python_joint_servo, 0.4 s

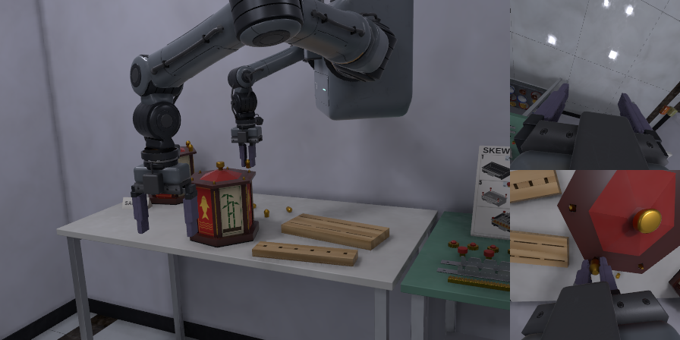R joints 67 97 -87 125 -73 -8 47, 274 -474 240, 0 0 -100, 93 -36 0, 20. L joints 115 55 -128 112 -69 7 -147, 440 329 297, 0 0 -100, 94 -34 0, 94. Torso joints 565. Base. Camera 282 1315 628, -2 -97 -23, -100 3 -5
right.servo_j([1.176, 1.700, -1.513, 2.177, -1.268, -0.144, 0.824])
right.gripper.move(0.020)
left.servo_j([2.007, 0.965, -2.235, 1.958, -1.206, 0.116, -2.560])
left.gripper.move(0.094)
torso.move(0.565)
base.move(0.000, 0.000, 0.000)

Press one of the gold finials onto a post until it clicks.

right.servo_j([1.157, 1.699, -1.532, 2.164, -1.225, -0.161, 0.804])
right.gripper.move(0.000)
